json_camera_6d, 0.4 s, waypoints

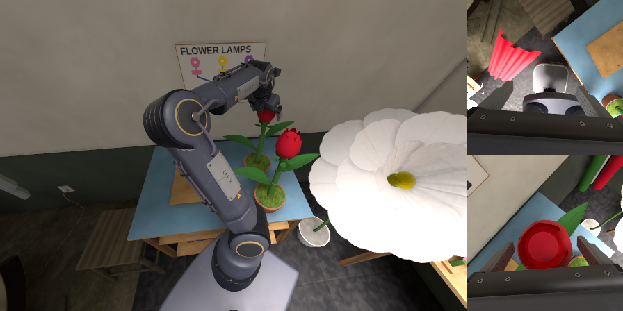R 140 -183 669, 30 27 91, 79 46 -40, 110. L -440 107 263, 0 67 75, 57 -61 55, 110. Base. Head -55 48. Camera 806, 0 -66 -75
{"right": {"position": [0.140, -0.183, 0.669], "rotation": [0.530, -0.844, 0.078, 0.793, 0.462, -0.398], "gripper": 0.110}, "left": {"position": [-0.440, 0.107, 0.263], "rotation": [-0.820, -0.427, 0.381, 0.572, -0.612, 0.546], "gripper": 0.110}, "base": [0.000, 0.000, 0.000], "head": [-0.962, 0.843]}

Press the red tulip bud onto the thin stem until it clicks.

{"right": {"position": [0.107, -0.198, 0.587], "rotation": [0.529, -0.845, 0.077, 0.793, 0.459, -0.401], "gripper": 0.110}, "left": {"position": [-0.440, 0.108, 0.263], "rotation": [-0.820, -0.428, 0.380, 0.572, -0.612, 0.546], "gripper": 0.110}, "base": [0.000, 0.000, 0.000], "head": [-0.961, 0.842]}
